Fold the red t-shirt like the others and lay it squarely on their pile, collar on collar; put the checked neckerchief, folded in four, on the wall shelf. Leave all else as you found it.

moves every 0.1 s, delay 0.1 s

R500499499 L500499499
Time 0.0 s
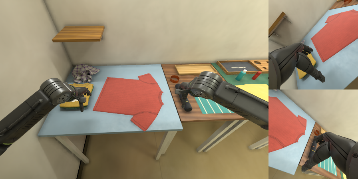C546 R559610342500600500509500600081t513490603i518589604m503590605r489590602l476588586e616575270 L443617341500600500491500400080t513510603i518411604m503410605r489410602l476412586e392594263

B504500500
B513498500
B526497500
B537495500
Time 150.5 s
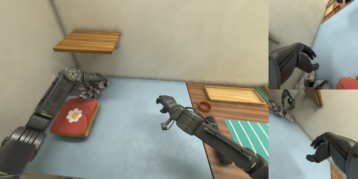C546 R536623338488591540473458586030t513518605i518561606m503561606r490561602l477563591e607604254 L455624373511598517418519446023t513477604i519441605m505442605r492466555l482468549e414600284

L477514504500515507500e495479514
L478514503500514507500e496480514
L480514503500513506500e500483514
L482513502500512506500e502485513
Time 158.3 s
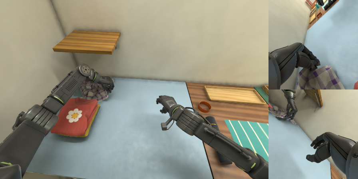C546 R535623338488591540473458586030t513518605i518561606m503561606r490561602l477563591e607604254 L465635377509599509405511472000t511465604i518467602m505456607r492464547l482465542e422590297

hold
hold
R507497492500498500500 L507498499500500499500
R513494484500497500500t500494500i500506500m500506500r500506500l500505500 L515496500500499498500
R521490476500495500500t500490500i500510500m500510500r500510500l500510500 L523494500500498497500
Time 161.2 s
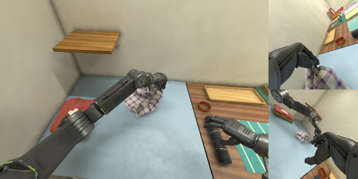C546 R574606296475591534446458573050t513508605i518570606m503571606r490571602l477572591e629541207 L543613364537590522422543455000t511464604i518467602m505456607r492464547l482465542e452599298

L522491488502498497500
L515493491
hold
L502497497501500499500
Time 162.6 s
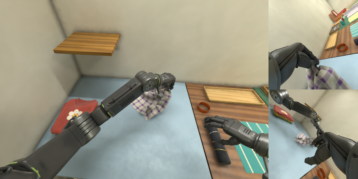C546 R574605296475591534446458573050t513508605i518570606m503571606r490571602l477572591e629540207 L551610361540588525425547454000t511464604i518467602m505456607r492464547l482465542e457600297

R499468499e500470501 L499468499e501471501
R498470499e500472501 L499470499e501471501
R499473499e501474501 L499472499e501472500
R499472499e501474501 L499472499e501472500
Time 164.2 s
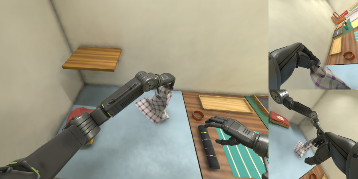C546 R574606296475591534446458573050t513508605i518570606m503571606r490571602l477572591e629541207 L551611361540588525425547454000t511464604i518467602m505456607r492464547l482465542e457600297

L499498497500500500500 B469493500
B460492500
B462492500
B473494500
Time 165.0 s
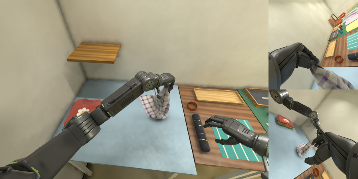C546 R574606297475591534446458573050t513508605i518570606m503571606r490571602l477572591e629541210 L551610362540588525425547454000t511464604i518467602m505456607r492464547l482465542e457600299

L500496494
hold
hold
hold
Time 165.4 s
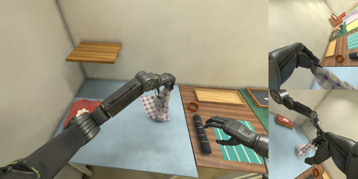C546 R574605296475591534446458573050t513508605i518570606m503571606r490571602l477572591e629540206 L551611360540588525425547454000t511464604i518467602m505456607r492464547l482465542e457600297

hold
hold
hold
hold
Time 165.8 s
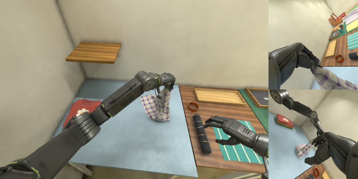C546 R574606296475591533446458573050t513508605i518570606m503571606r490571602l477572591e629541207 L551611361540588524425547454000t511464604i518467602m505456607r492464547l482465542e457600297

hold
hold
R496502502501500501500 L494493501501499498500
R494503503502501501500 L488486501502498497500
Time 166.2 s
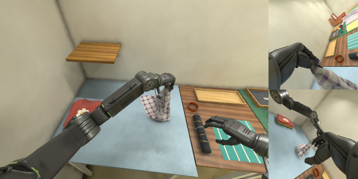C546 R574606296475591534446458573050t513508605i518570606m503571606r490571602l477572591e629541207 L551611361540588525425547454000t511464604i518467602m505456607r492464547l482465542e457600297

R491505505504501502500 L481478502504497495500
R489506506504501502500 L478474501504497494500
R487508508505501503500 L475471502505496493500
R486509509505502503500 L473469502505496493500
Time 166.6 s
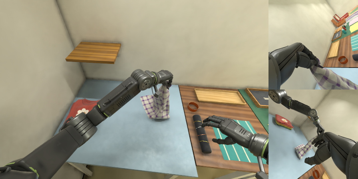C546 R572607298473589537448455572050t513508605i518570606m503571606r490571602l477572591e629545208 L547605362543586528428551454000t511464603i518467602m505456607r492464547l482465542e453601297

R485510510506502503500 L470468503506495492500e475501499
R485510510506502504500 L468466502506495491500
R484511511507502504500 L466465501507495491500
R484511511506502504500 L465464501507495491500
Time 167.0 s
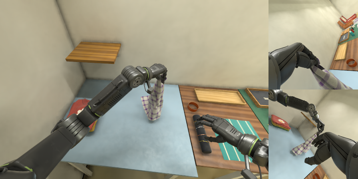C546 R568610301471586542451449570050t513508605i518570606m503571606r490571602l477572591e631554211 L538595363548580536435560453000t511463603i518467602m505455607r492464547l482465542e446602296

R483512511506502503500e504511529 L465465501507495491500
R483511511506502504500e506497541 L464465501507494490500
R482510511507501504500e506489549 L463466501507493490500
R482510510507501505500 L463467499508493490500
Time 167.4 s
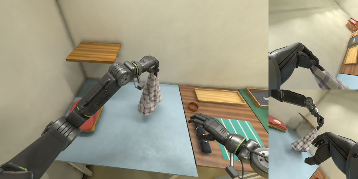C546 R564614306469582549455442568050t513508605i518570606m503571606r490571602l477572591e632559218 L527583364553572545444570455000t511463603i518467602m505455607r492464547l482465542e438603294

R483510509507501505500 L463467498509492491500
R484509509507501504500e497499545 L463469496509492492500
R485509509506501503500e496504539 L464470495509492492500
R486508508505501503500 L465472493508492492500
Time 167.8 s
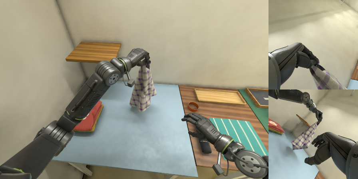C546 R559617309465576555459435564050t513508605i518570606m503571606r490571602l477572591e632557233 L516573364556562555455579457000t511463603i518467602m505455607r492464547l482465542e433605290

R488508507504502503500 L466474493508492493500
R489506506504502503500 L467476492508492493500
L469479492507492494500t507465476
L472480492507493494500
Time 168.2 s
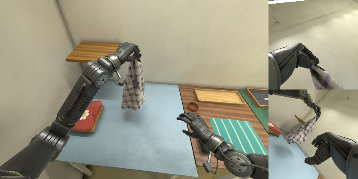C546 R555620312464572559463430561050t513508605i518570606m503571606r490571602l477572591e631559243 L505564362555552565466585461000t511463603i518467602m505455607r492464547l482465542e429608286

L475483492506494495500
L479485493505495495500
L485490495
L491494497502498498500
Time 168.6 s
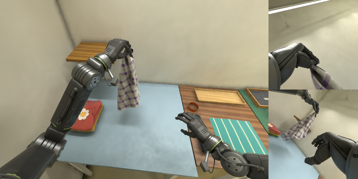C546 R554621313463571560463429561050t513508605i518570606m503571606r490571602l477572591e630560245 L497559360553544572473590465000t511463603i518467602m505455607r492464547l482465542e428610282

hold
hold
hold
hold
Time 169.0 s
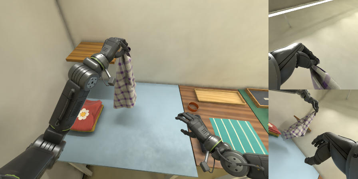C546 R554621313463571560463429561050t513508605i518570606m503571606r490571602l477572591e630560245 L495557360553542574475591466000t511463603i518467602m505455607r492464547l482465542e427611282

hold
hold
hold
hold
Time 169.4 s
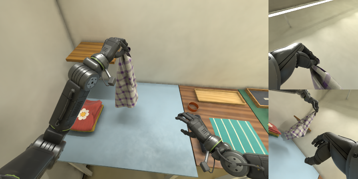C546 R554621313463571560463429561050t513508605i518570606m503571606r490571602l477572591e630560245 L495557360553542574475591466000t511463603i518467602m505455607r492464547l482465542e427611282

hold
R499500499
hold
hold
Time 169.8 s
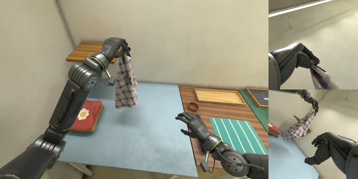C546 R554621313463571560463429561050t513508605i518570606m503571606r490571602l477572591e630560245 L495557360553542574475591466000t511463603i518467602m505455607r492464547l482465542e427611282

hold
hold
hold
hold
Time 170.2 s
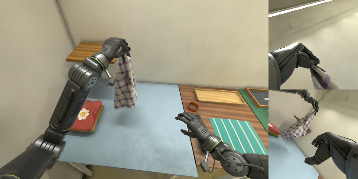C546 R554621313463571560463429561050t513508605i518570606m503571606r490571602l477572591e630560245 L495557360553542574475591466000t511463603i518467602m505455607r492464547l482465542e427611282

hold
hold
hold
hold
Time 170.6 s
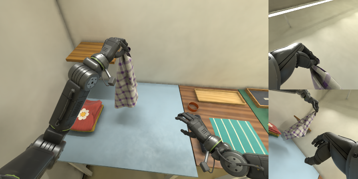C546 R554621313463571560463429561050t513508605i518570606m503571606r490571602l477572591e630560245 L495557360553542574475591466000t511463603i518467602m505455607r492464547l482465542e427611282

hold
hold
hold
hold
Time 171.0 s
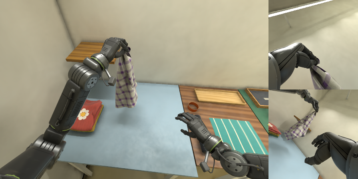C546 R554621313463571560463429561050t513508605i518570606m503571606r490571602l477572591e630560245 L495557360553542574475591466000t511463603i518467602m505455607r492464547l482465542e427611282

hold
hold
hold
hold
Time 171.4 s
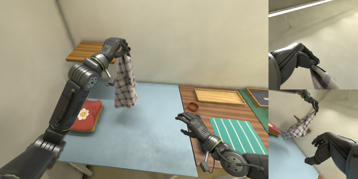C546 R554621313463571560463429561050t513508605i518570606m503571606r490571602l477572591e630560245 L495557360553542574475591466000t511463603i518467602m505455607r492464547l482465542e427611282

hold
hold
hold
hold
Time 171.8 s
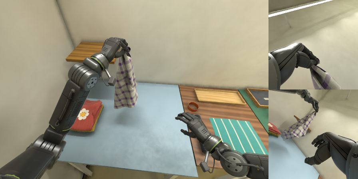C546 R554621313463571560463429561050t513508605i518570606m503571606r490571602l477572591e630560245 L495557360553542574475591466000t511463603i518467602m505455607r492464547l482465542e427611282

hold
hold
hold
hold
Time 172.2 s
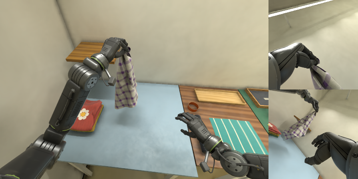C546 R554621313463571560463429561050t513508605i518570606m503571606r490571602l477572591e630560245 L495557360553542574475591466000t511463603i518467602m505455607r492464547l482465542e427611282

hold
hold
hold
hold
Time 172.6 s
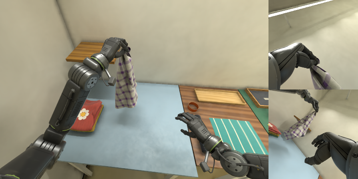C546 R554621313463571560463429561050t513508605i518570606m503571606r490571602l477572591e630560245 L495557360553542574475591466000t511463603i518467602m505455607r492464547l482465542e427611282

hold
hold
hold
hold
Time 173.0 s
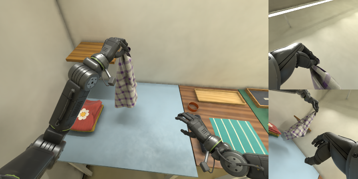C546 R554621313463571560463429561050t513508605i518570606m503571606r490571602l477572591e630560245 L495557360553542574475591466000t511463603i518467602m505455607r492464547l482465542e427611282

hold
hold
hold
hold
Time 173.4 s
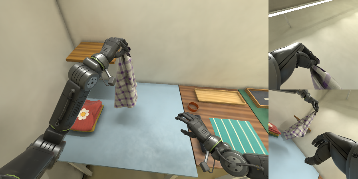C546 R554621313463571560463429561050t513508605i518570606m503571606r490571602l477572591e630560245 L495557360553542574475591466000t511463603i518467602m505455607r492464547l482465542e427611282

hold
hold
hold
hold
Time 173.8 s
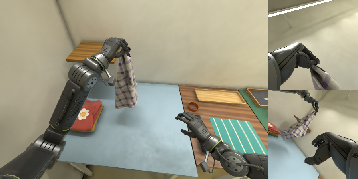C546 R554621313463571560463429561050t513508605i518570606m503571606r490571602l477572591e630560245 L495557360553542574475591466000t511463603i518467602m505455607r492464547l482465542e427611282

hold
R497499504498499502500e500502501
R495499509495498504500e499502504
R492500513492497507500e498503508
R491500516490497508500e497504510
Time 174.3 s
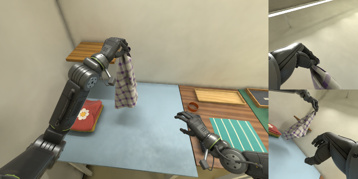C546 R553621314461572558464430562050t513508605i518570606m503571606r490571602l477572591e630560246 L495557360553542574475591466000t511463603i518467602m505455607r492464547l482465542e427611282

R489500519488496509500e496506512
R488500520487496510500e496506513
R488499522486496511500e494508515
R487500523486496512500e494509516
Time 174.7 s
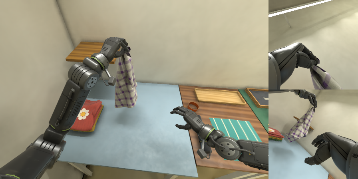C546 R549621320451574546468436570050t513508605i518570606m503571606r490571602l477572591e629561249 L495557360553542574475591466000t511463603i518467602m505455607r492464547l482465542e427611282

R488500522486496511500e493510516
R486500520488496510500e493518511
R487500518489496509500e494533498
R485499516491496508500e490552488
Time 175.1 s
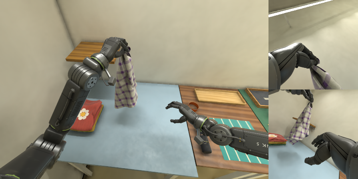C546 R545621327440573532472443577050t513508605i518570606m503571606r490571602l477572591e627565253 L495557360553542574475591466000t511463603i518467602m505455607r492464547l482465542e428611281

R490499514492497507500e486564477 L499499498
R498500512492499506500e484561475
R502501511492500506500
R500502513492500507500
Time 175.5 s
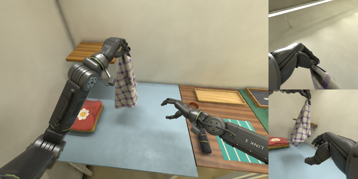C546 R541621331433571522473449582050t513508605i518570606m503571606r490571602l477572591e624582249 L495557360553542574475591466000t511463603i518467602m505455607r492464547l482465542e427611281

R493501519489498510500
R488502524486496512500
R485501528484495514500
R484501529483495514500
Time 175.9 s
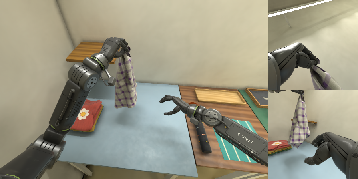C546 R539622337426566511476458587050t513508605i518570606m503571606r490571602l477572591e618592250 L495557360553542574475591466000t511463603i518467602m505455607r492464547l482465542e427611282

R483501528483495514500
R483501528483495514500
R483501527483495514500
R484501527483495514500
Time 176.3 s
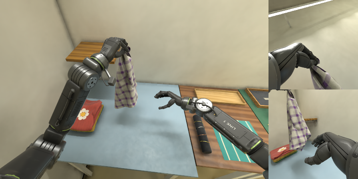C546 R534622346416554495476471593050t513508605i518570606m503571606r490571602l477572591e609598259 L495557360553542574475591466000t511463603i518467602m505455607r492464547l482465542e428611281

R484502526484495513500
R485502525485495512500
R485502523485496511500
R486502522486496511500
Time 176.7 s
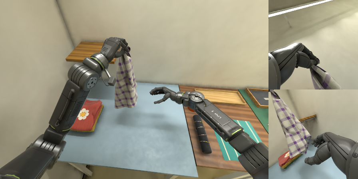C546 R529623354410538481473485595050t513508605i518570606m503571606r490571602l477572591e599601269 L495557360553542574476591466000t511463603i518467602m505455607r492464547l482465542e428611281

R487501520487496510500
R488501518488497509500
R490501516490497508500
R491501513491498507500
